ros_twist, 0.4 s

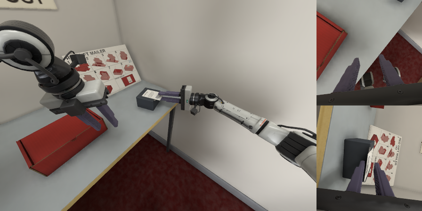R 647 -104 82, 51 85 -15, 8 13 99, 24. L 418 131 143, 17 -14 -98, 0 -99 14, 50. Base. Head -9 40. Camera 154 -13 432, 76 -11 -64, -15 -99 0

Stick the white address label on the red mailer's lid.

right_twist: {linear: {x: 0.000, y: 0.000, z: 0.000}, angular: {x: 0.00, y: 0.00, z: 0.00}}
right_gripper: {position: 0.000}
left_twist: {linear: {x: 0.000, y: 0.000, z: 0.000}, angular: {x: 0.00, y: 0.00, z: 0.00}}
left_gripper: {position: 0.050}
cmd_vel: {linear: {x: 0.000, y: 0.000}, angular: {z: 0.000}}
head: {pan: 0.00, tilt: 0.00}
